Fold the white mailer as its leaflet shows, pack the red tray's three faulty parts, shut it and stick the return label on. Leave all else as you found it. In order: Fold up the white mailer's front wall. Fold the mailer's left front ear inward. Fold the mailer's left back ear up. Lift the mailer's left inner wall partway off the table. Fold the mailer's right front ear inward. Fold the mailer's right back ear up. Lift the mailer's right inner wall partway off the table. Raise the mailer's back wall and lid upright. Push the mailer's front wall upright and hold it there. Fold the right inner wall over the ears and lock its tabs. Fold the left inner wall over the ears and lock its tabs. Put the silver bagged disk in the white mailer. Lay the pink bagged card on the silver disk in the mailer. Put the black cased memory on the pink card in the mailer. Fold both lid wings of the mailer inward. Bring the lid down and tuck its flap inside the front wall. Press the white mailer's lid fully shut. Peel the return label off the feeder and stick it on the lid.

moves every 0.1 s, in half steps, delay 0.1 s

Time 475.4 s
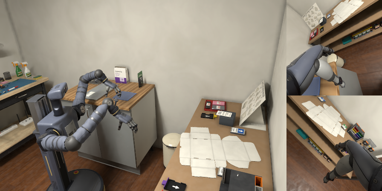C524 R461692549500600500598500481096t515488623i521606624m504606625r487607622l472604602e386683504 L421682667500600500402500519096t515512623i521394624m504394625r487393622l472396602e347663728

hold
R500498500 L500498500
R500492500e500492500 L500492500e500492500
R500484500e500484500 L500484500e500484500
R500478500e500478500 L500478500e500478500
R499472499e500472500 L500472500e500472500
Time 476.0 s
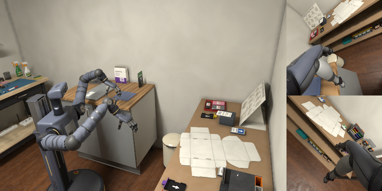C524 R461691549500600500598500481096t515488623i521606624m504606625r487607622l472604602e386681504 L421680667500600500402500519096t515512623i521394624m504394625r487393622l472396602e347661727

R499464501e500464500 L500464500e500464500
R499456501e500458500 L499456499e500458500
R500450500e500454503 L497450500e499454499
R500448500e500454503 L499448501e500454497
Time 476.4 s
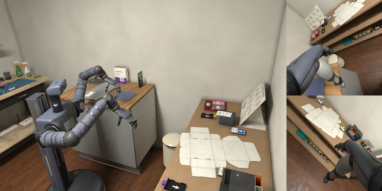C524 R461683549500600500598500481096t515488623i521606624m504606625r487607622l472604602e386673504 L421673667500600500402500519096t515512623i521394624m504394625r487393622l472396602e347654727

R500456500e500458500 L500456500e500458500
R500458500e500458500 L500460500e500458500
R501460499e499458499 L500460500e500458500
R499458499e500458500 L500458500e500458500
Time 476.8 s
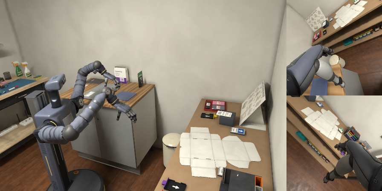C524 R461673549500600500598500481096t515488623i521606624m504606625r487607622l472604602e386663505 L421662667500600500402500519096t515512623i521394624m504394625r487393622l472396602e347644727

R499458499e500460500 L499458499e500458500
R500458500e500458500 L499456499e500458500
R500460500e500458500 L500460500e500458500
R500458500e500458500 L500458500e500458500
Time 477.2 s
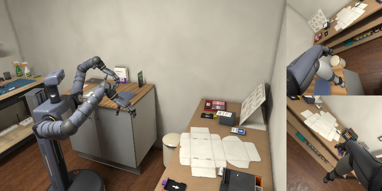C524 R461663549500600500598500481096t515488623i521606624m504606625r487607622l472604602e386654505 L421653667500600500402500519096t515512623i521394624m504394625r487393622l472396602e347635727

R500458500e500460500 L500460500e500460500
R500460500e500460500 L500460500e500460500
R500458500e500458500 L500458500e500460500
R500458500e500458500 L500458500e500458500
